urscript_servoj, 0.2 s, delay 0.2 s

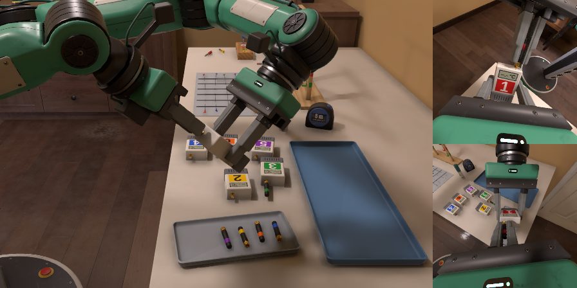R joints 90 -15 -70 56 -90 63 -26, 614 346 233, 7 70 -71, 99 3 13, 9. L joints 110 60 -111 73 145 -87 97, 631 391 192, -9 -70 -71, -100 6 6, 50. Torso joints 512. Camera 1109 35 506, -72 52 -46, 58 81 0
servoj([1.5790, -0.2580, -1.2231, 0.9846, -1.5633, 1.1001, -0.4552]) # right
rq_move(235) # right
servoj([1.9259, 1.0400, -1.9396, 1.2677, 2.5367, -1.5163, 1.7011]) # left
rq_move(139) # left
set_torso([0.512])

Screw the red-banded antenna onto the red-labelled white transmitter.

servoj([1.5824, -0.2580, -1.2303, 0.9830, -1.5555, 1.0922, 0.4673]) # right
rq_move(255) # right
servoj([1.9247, 1.0408, -1.9393, 1.2669, 2.5414, -1.5147, 1.7062]) # left
rq_move(160) # left
